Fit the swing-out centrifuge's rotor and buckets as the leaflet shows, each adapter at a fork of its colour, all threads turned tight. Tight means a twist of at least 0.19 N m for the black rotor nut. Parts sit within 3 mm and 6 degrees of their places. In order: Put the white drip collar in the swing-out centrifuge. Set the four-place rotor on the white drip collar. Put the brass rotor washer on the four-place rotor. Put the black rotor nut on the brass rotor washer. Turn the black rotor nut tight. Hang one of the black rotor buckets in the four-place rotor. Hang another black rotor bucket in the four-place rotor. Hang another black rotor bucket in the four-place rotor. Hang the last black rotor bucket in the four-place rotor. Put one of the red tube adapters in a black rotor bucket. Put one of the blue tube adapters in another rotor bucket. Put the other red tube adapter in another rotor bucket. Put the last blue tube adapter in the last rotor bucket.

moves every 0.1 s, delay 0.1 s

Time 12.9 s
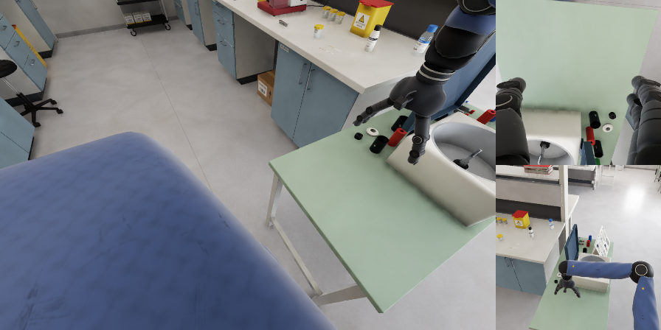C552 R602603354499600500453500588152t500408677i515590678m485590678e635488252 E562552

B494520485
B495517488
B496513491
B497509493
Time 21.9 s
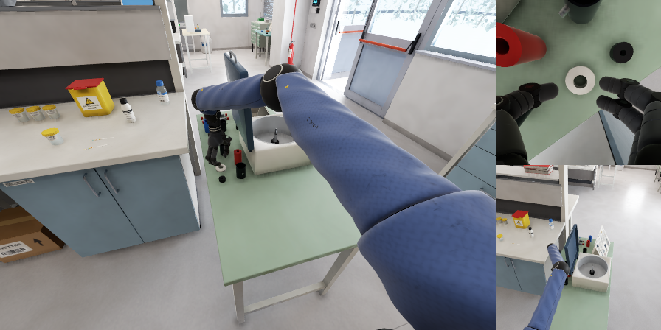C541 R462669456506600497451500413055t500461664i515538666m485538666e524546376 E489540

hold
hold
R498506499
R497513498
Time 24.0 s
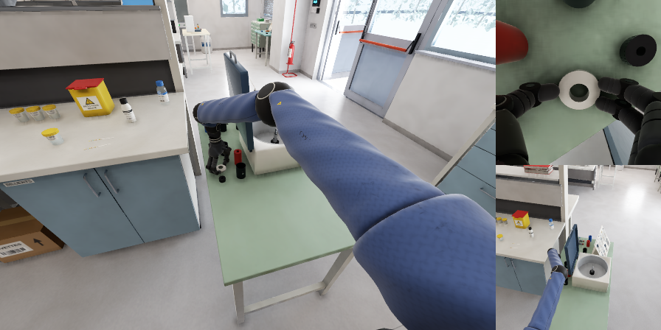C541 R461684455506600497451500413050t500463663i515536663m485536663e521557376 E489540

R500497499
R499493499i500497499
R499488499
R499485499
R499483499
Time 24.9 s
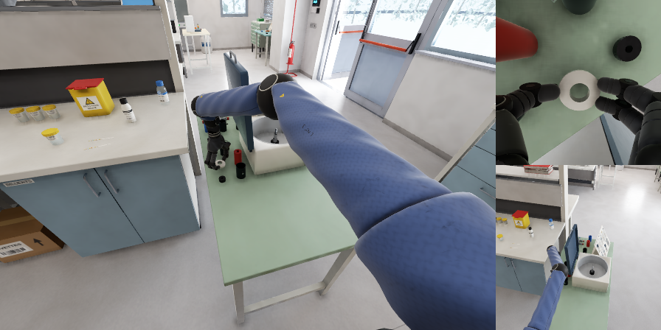C541 R461676455506600497451500413049t500463661i515535662m485536662e522552376 E489540

hold
R498491498
R496483495499499499500
R492479486499499498500
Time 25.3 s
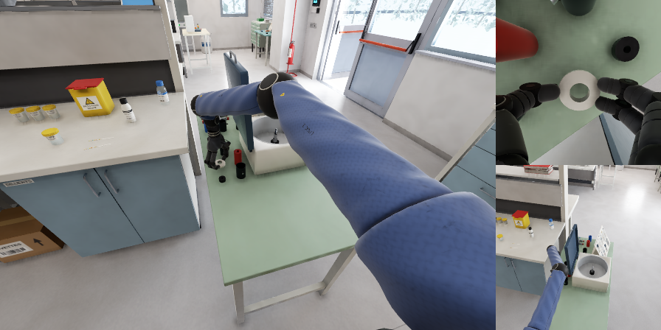C541 R460675455506600497451500413049t500463661i515535662m485536662e522551376 E489540

R487480474499499497500e493484497
R485477464499499496500
R483473457498499496500
R485472453498500496500
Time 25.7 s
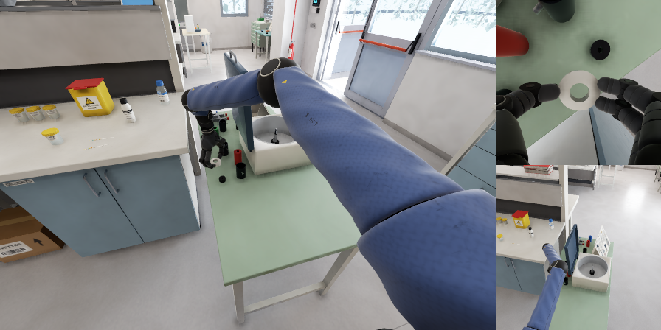C541 R456666445510599496452501412049t500463661i515535662m485536662e522541375 E489540

R489472452498500497500
R493471452498500497500e505469495
R496471451498501498500e505463493
R499471449e513469495
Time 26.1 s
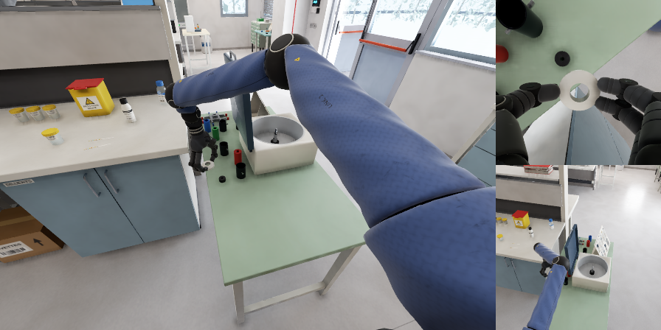C541 R451654425514599495453502412049t500463661i515535662m485536662e526528374 E489540

R503472450499502499500e519476497
R506472451499502500500e517467493
R507472451499502500500e517465491
R508472450500502501500e521474494
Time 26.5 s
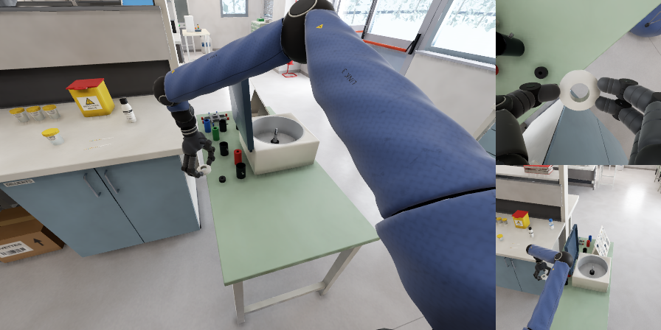C541 R452642404515599495451503413049t500463661i515535662m485536662e534512372 E489540

R508472450
R508472451499501501500
R507472451499501502500
R506471451499500502500e522483494
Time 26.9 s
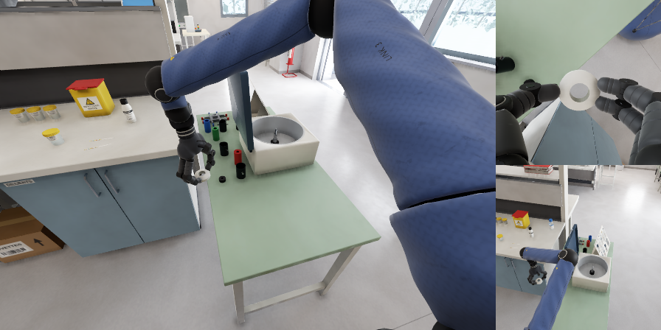C541 R456630383513599497449504414049t500463661i515535662m485536662e545501369 E489540

R503471451499499502500e514472487
R500472454499499503500e509467483
R498474459499499503500e510475487
R498480468499498502500e509488494
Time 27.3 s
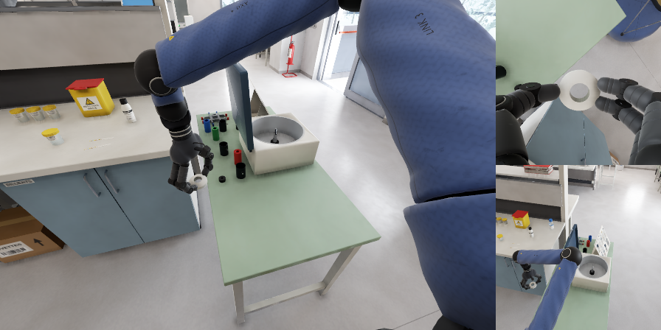C541 R458618363509600498450502413049t500463661i515535662m485536662e551489364 E489540

R498486478498498502500e507495497
R498493489e505499499
Re502502501
Rt500504498i500499500m500496498
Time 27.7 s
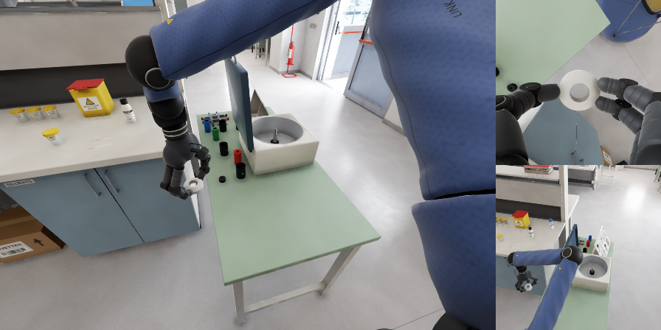C541 R458612353506600497452500412049t500463661i515535662m485536662e554484361 E489540

hold
hold
hold
hold
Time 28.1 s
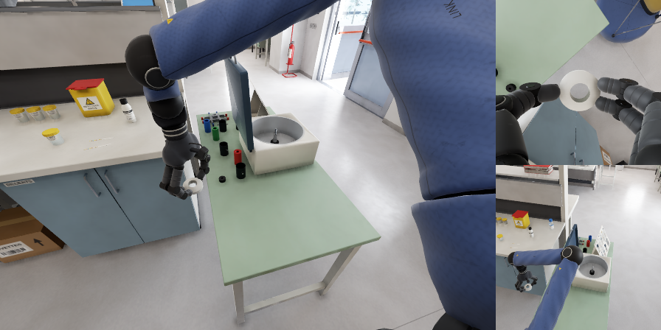C541 R458612353506600496452500412049t500464660i515535662m485536662e554485362 E489540

B499497502
B499492504
B498488505
R501498499 B497485506
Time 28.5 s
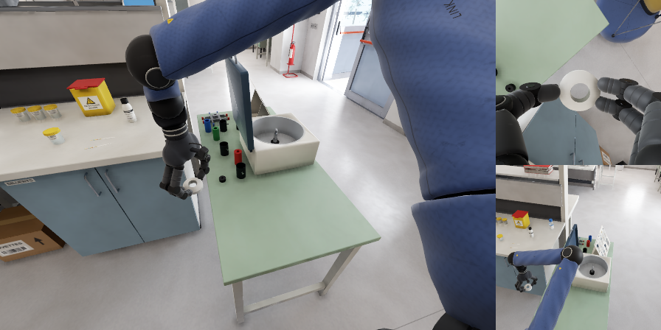C541 R458612353506600496452500412049t500464660i515535662m485536662e555485362 E489540

B497480508
B496476511
B496473512
B495469513
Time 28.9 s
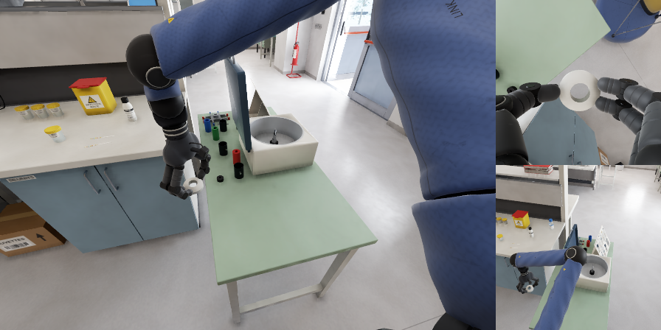C541 R458612353506600496452499412049t500464660i515535662m485536662e555485362 E489540

B494465515
B494462517
B494459518
B493456519
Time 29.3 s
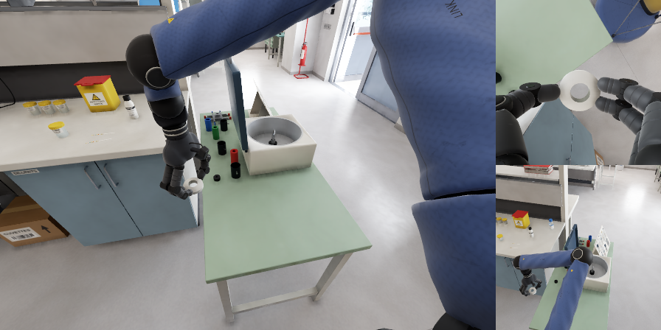C541 R458612353506600496452500412049t500464660i515535662m485536662e555485362 E489540

B493452520
B492450521
B492448522
B492445523
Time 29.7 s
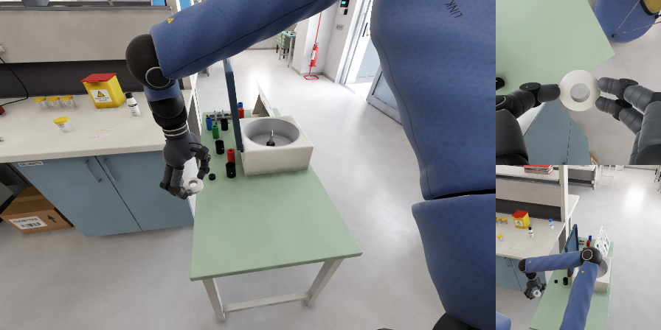C541 R458612353506600496452499412049t500464660i515535662m485536662e555485361 E489540

B491443525
B491441526
B491439526
B491438526
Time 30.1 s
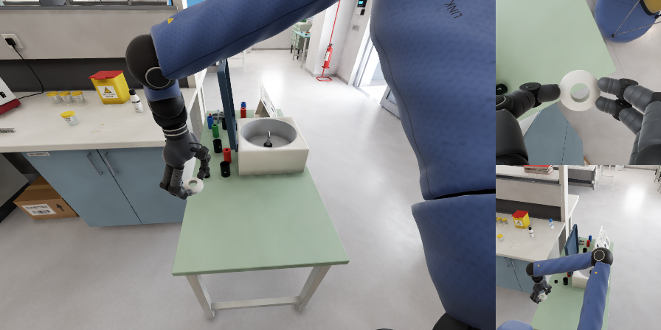C540 R458612353506600496452500412049t500464660i515535662m485536662e555485362 E489540

B491437527
B490436527
B490435528
B491435528
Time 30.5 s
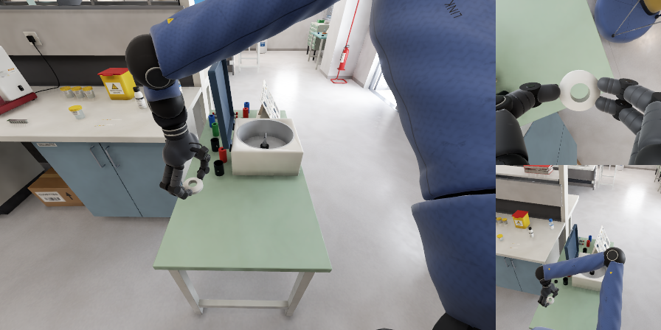C541 R458612353506600496452499412049t500464660i515535662m485536662e555485361 E489540

B491435528
B490436528
B490436527
B491436527
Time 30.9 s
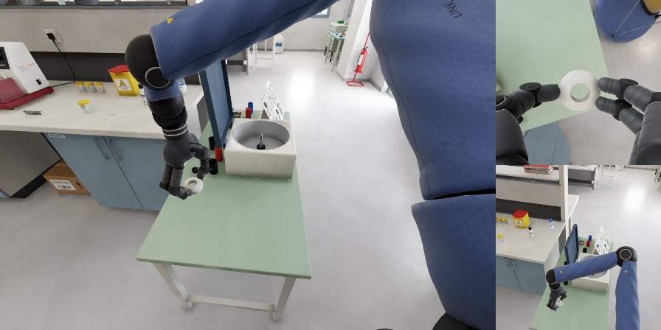C541 R458612353506600496452499412049t500464660i515535662m485536662e554485361 E489540

B491437527
B491438527
B491440526
B491441525
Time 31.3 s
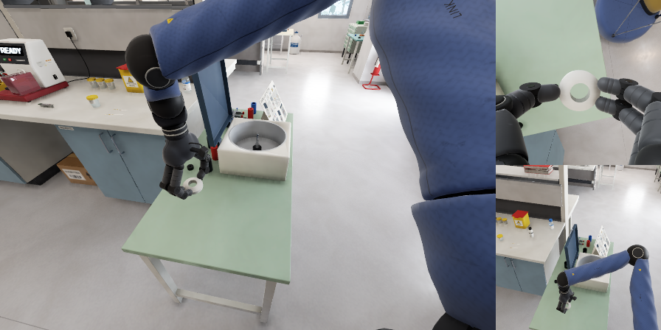C541 R458612353506600496452499412049t500464660i515535662m485536662e554485362 E489540

B491443524
B492446523
B492448522
B492450521
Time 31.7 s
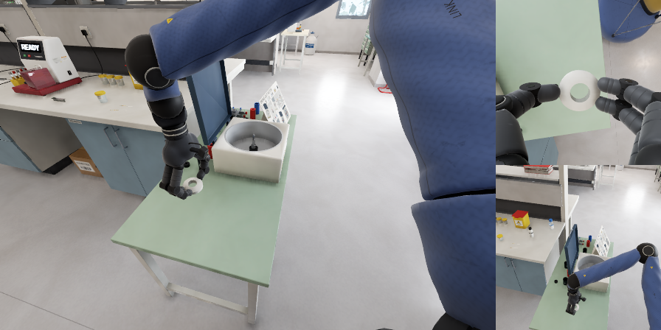C540 R458612353506600496452500412049t500464660i515535662m485536662e554485362 E489540

B493453521
B494456519
B494459517
B494463516
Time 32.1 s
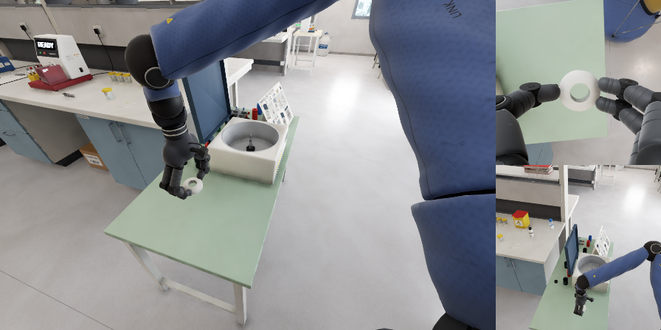C541 R458612353506600496452500412049t500464660i515535662m485536662e554485362 E489540

B494466515
B495470513
B496474512
B496477510
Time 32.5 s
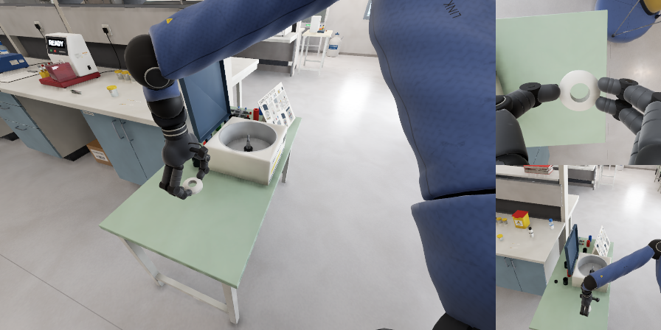C541 R458612353506600496452499412049t500464660i515535662m485536662e554485362 E489540

B497480508
B498485506
B498489505
B499493503
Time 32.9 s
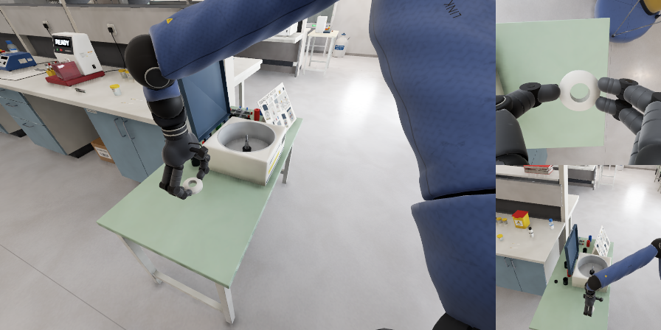C541 R458612353506600496452499412049t500464660i515535662m485536662e554485361 E489540

hold
B501498501
B503494503
B506490505
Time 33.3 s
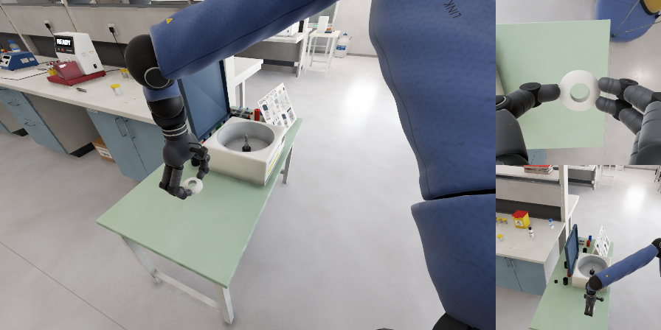C540 R458612353506600496452500412049t500464660i515535662m485536662e554485362 E489540

B509486507
B511481509
B514476512
B517472514
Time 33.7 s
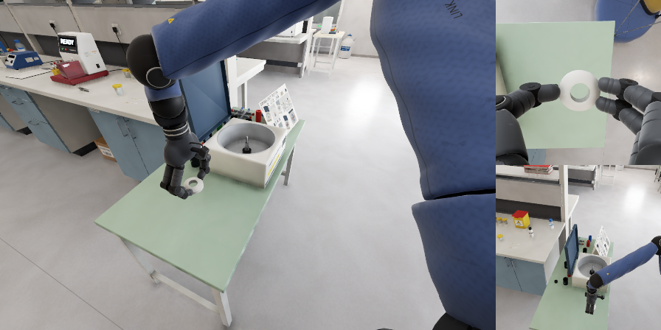C540 R458612353506600496452500412049t500464660i515535662m485536662e555485362 E489540

B519469515
B521465517
B524461519
B526457521
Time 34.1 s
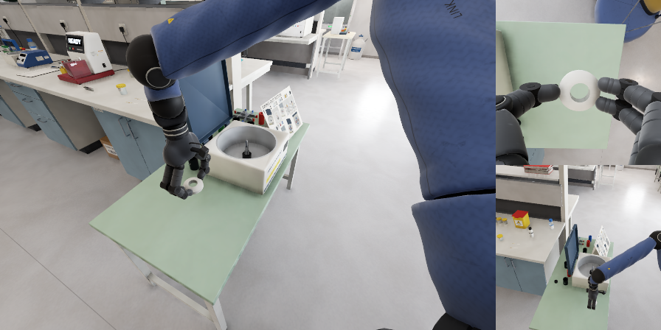C540 R458612353506600496452500412049t500464660i515535662m485536662e555485362 E489540

B528454522
B530451523
B531448525
B533446526
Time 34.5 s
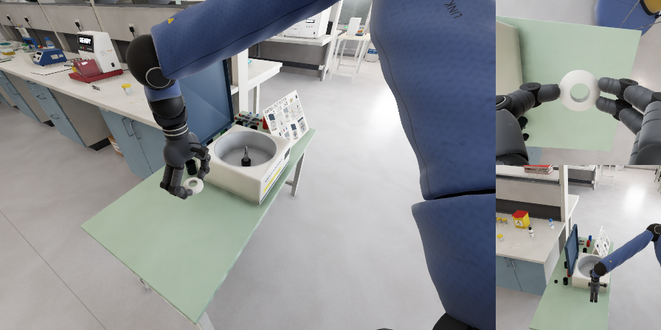C540 R458612353506600496452500412049t500464660i515535662m485536662e555485362 E489540

B535444527
B536442528
B537440529
B538439530
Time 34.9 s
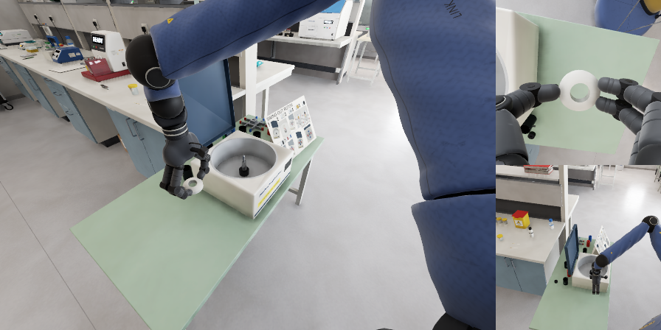C540 R458612353506600496452500412049t500464660i515535662m485536662e555485362 E489540

B538438530
B539438530
B539437531
B539437531
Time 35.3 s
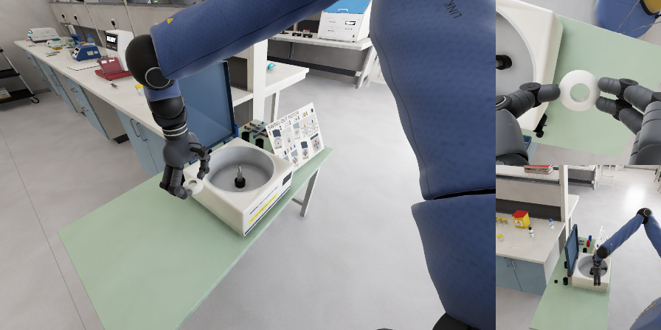C540 R458612353506600496452499412049t500464660i515535662m485536662e554485362 E489540

B539438530
B538438530
B538439530
B537440529
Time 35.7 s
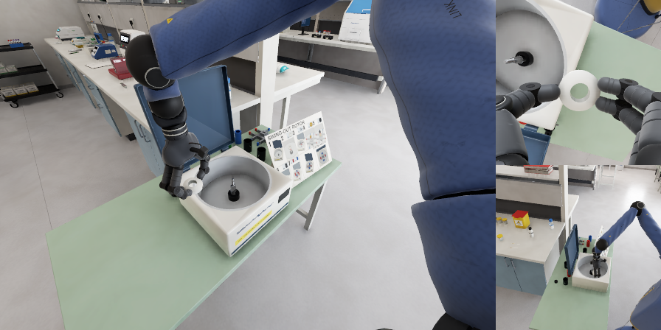C541 R458612353506600496452499412049t500464660i515535662m485536662e554485361 E489540

B536441528
B535443528
B534446527
B532448525
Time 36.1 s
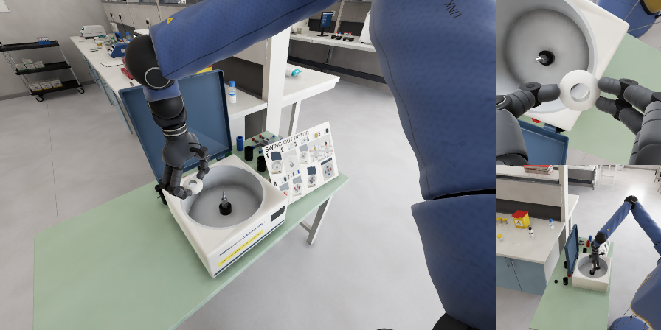C541 R458612353506600496452499412049t500464660i515535662m485536662e554485361 E489540

B530450524
B528454523
B526457521
B525460519
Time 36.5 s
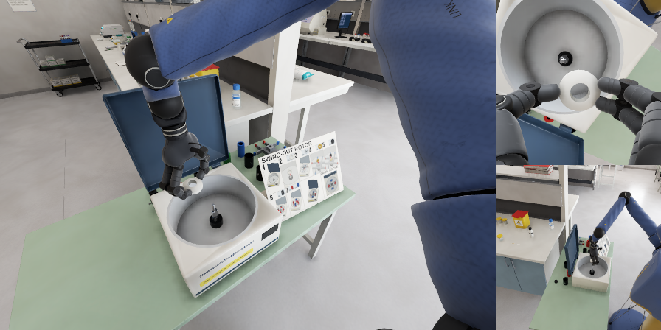C541 R458612353506600496452499412049t500464660i515535662m485536662e554485361 E489540

B522464517
B520467516
B517471514
B514476512
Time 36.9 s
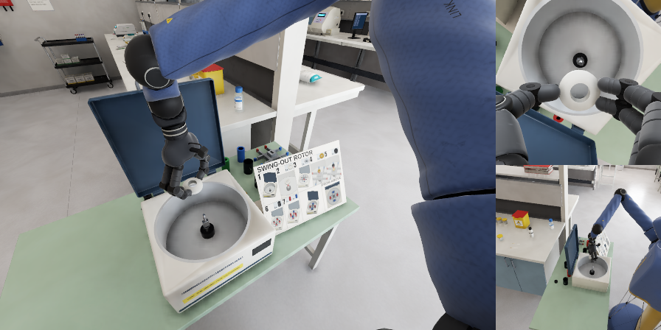C541 R458612353506600496452499412049t500464660i515535662m485536662e554485361 E489540

B512480510
B510484507
B507488505
B504493503
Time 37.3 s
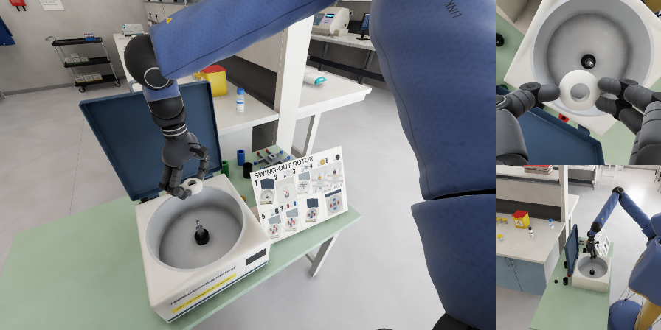C541 R458612352506600496452499412049t500464660i515535662m485536662e554485361 E489540

hold
hold
hold
hold
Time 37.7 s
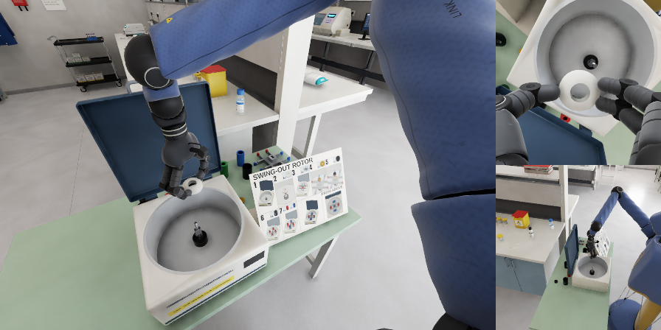C541 R458612353506600496452500412049t500464660i515535662m485536662e554485361 E489540

hold
hold
hold
R498500498
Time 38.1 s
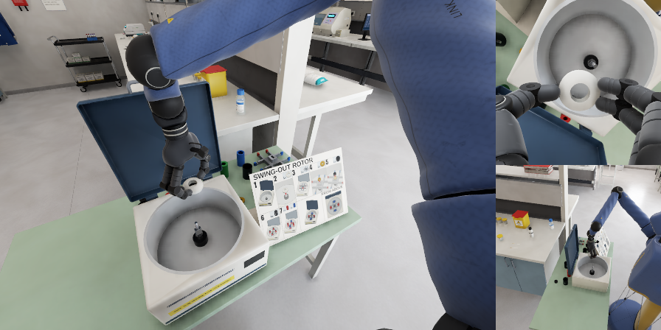C541 R458612353506600496452499412049t500464660i515535662m485536662e555485361 E489540

R495507496
R491517493
R486528489499501499500
R483536487e472524511
